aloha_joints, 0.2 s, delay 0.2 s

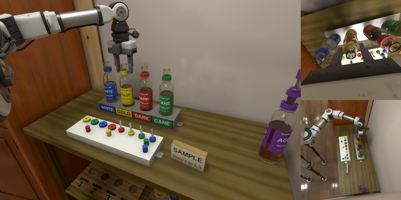R joints -58 95 85 94 85 95 144, 769 105 215, 1 0 -100, 1 -100 0, 52. Torso joints 649. Base. Camera 176 -319 457, 78 40 -48, 44 -90 -4
[-1.021, 1.659, 1.478, 1.644, 1.482, 1.654, 2.506, 0.47, 0.649, 0.000, 0.000, 0.000]

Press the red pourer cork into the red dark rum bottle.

[-1.020, 1.679, 1.458, 1.639, 1.461, 1.673, 2.506, 0.47, 0.649, 0.000, 0.000, 0.000]
